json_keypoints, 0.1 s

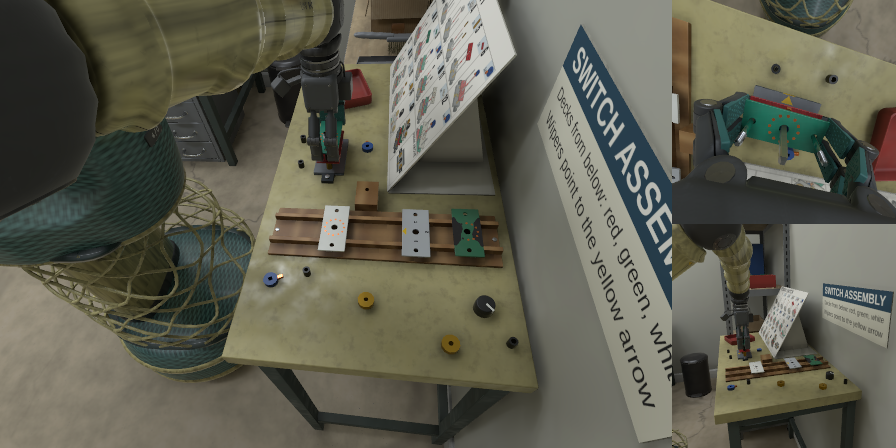R 549 5 53, -1 0 -100, 6 100 0, 93. Camera 643 -550 521, -11 59 -80, 99 7 -8
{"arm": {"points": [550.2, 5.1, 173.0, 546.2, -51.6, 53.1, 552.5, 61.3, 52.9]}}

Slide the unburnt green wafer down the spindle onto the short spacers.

{"arm": {"points": [550.2, 4.7, 167.8, 545.9, -59.4, 47.9, 553.1, 68.5, 47.7]}}
